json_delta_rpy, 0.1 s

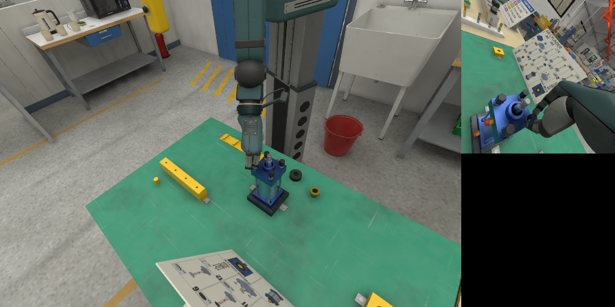R 388 474 184, 0 0 -100, 59 81 0, 6, tips 17 31 124, 16 59 126, 7 45 75. Base. Camera 581 817 645, -24 -65 -72, -89 45 -11

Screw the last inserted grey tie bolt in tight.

{"arm": {"grip": 0.12, "thumb": {"thumb_x": -5.5, "thumb_y": -0.2, "thumb_z": -0.1}, "index": {"index_x": 4.4, "index_y": 0.0, "index_z": 0.1}}}
